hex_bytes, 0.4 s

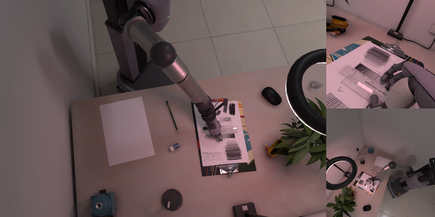R 277 1095 279, 47 88 3, 8 -1 -100, 19, tips 14 17 91, 14 61 91, 5 36 61, -9 34 55. Camera 1851, 1 94 34, 100 -1 0

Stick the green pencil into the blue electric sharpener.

7797646166B9801A74C23800800800800800800800800800800800800
